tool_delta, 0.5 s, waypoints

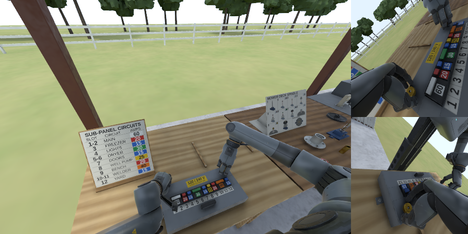R 265 631 366, -1 100 1, -60 0 -80, 31, tips 17 23 124, 26 71 124, 6 71 125, -13 40 66. L -46 629 261, 1 100 0, -24 0 -97, 31, tips 17 -23 124, 26 -70 124, 6 -71 125, -13 -40 67. Base. Camera 707, 0 61 79, 100 0 0

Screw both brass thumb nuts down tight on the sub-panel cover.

R500499500500501422501t500500500i499499500m500500500r500500500 L500500500500500425500t500500500i500500501m500500500r500500499 B500500500
